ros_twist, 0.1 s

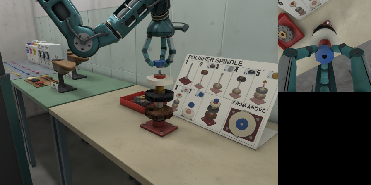R 488 131 267, 0 0 -100, -32 -95 0, 40, tips 0 -28 151, 24 14 151, -25 15 151. Base. Camera 433 -603 389, -3 95 -31, 100 3 -1

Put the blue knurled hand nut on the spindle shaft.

twist: {linear: {x: 0.007, y: -0.007, z: -0.030}, angular: {x: 0.00, y: 0.00, z: 0.00}}
gripper: {position: 0.025}
thumb: {thumb_x: 0.000, thumb_y: 0.000, thumb_z: 0.000}
index: {index_x: 0.000, index_y: 0.000, index_z: 0.000}
middle: {middle_x: 0.000, middle_y: 0.000, middle_z: 0.000}
cmd_vel: {linear: {x: 0.000, y: 0.000}, angular: {z: 0.00}}
